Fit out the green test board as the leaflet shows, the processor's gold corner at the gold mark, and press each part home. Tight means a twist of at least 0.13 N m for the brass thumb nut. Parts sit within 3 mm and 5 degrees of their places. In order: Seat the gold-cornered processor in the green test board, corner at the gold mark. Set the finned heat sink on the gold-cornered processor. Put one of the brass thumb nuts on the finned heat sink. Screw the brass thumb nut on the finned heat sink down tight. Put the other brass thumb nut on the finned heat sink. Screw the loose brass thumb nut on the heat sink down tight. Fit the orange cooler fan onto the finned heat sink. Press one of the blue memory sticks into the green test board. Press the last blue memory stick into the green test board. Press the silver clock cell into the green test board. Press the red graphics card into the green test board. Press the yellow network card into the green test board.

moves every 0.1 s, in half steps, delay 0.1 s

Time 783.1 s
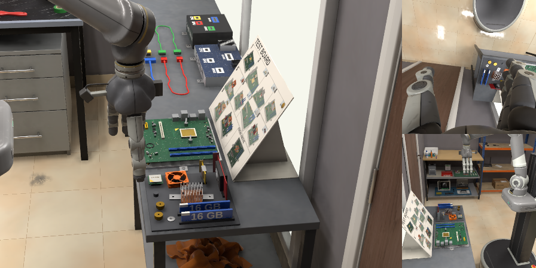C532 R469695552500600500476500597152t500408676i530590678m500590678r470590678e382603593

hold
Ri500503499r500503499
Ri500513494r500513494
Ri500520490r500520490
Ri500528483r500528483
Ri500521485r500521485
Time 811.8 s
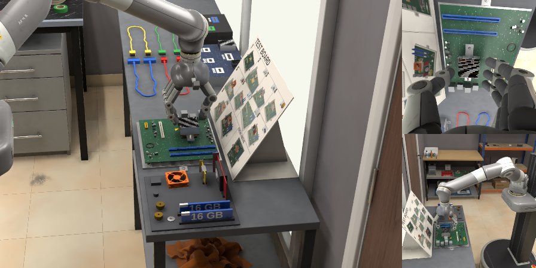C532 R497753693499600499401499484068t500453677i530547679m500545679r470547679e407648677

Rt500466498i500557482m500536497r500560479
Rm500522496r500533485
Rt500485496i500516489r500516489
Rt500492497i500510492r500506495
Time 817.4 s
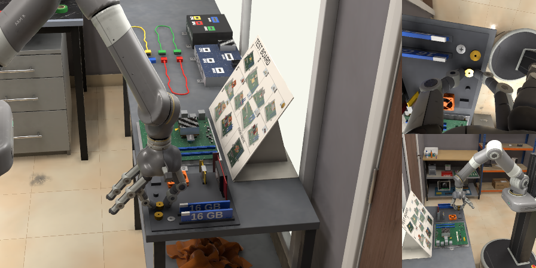C532 R480769604500600500403500476018t500479676i530624658m500520678r470624657e422631643

Rt500503499i500493506m500495499r500493506
Ri500494505r500493505
Ri500495504r500494504
R500496500
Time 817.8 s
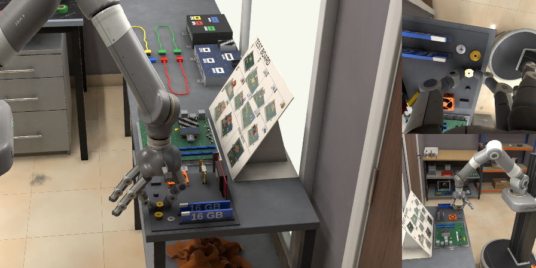C532 R480770604500600500403500476017t500479676i530616664m500519678r470615664e422631643

R501480503
R501462512
R505446538
R511438568
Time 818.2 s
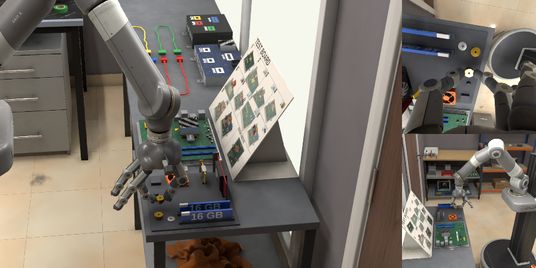C532 R481762607501600500403500476017t500479676i530614666m500519678r470613665e416627645

R514442594499502502500
R516454611499504502500
R519466619500504500500
R520474622e471508539
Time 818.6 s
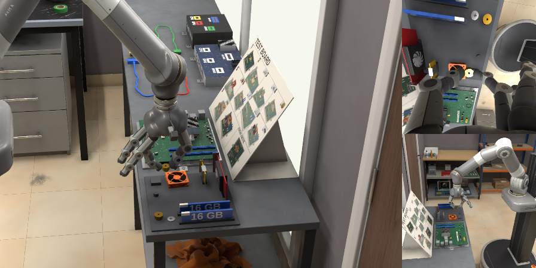C532 R484751631500600499402500478017t500479676i530614666m500519678r470613665e406626655

R517480622500502500500
R517486622502504501500
R519490623502504501500
R519494623500504500500
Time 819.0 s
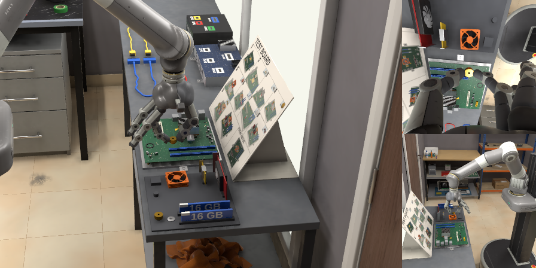C532 R488747658500600499402500481017t500479676i530614666m500519678r470613665e402630665

R519498623
R519502623503502499500
R519508623503502499500
R519512619501502498500
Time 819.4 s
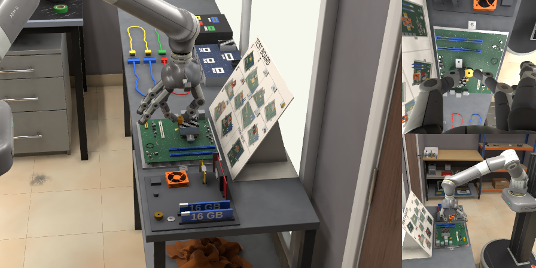C532 R492748686499600499401499483017t500479676i530614666m500519678r470613665e402640675

R515520608501502498500
R514530589
R510538552503500499500
R505538518
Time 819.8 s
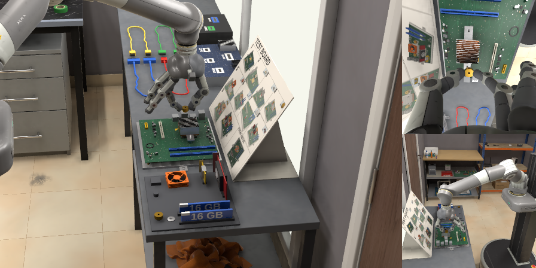C532 R494753704500600499401500484017t500479676i530614666m500519678r470613665e404650680

R503522499
R500506496
hold
hold
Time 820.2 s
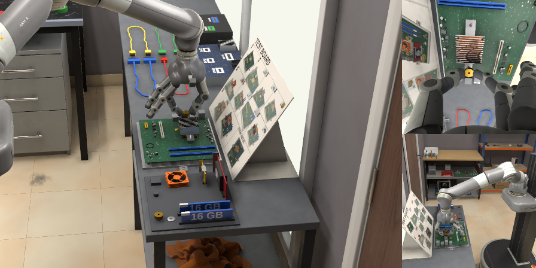C532 R495757705500600500401500484017t500479676i530614666m500519678r470613665e405653682

R502502501
R503504499
R501506498
R500506500
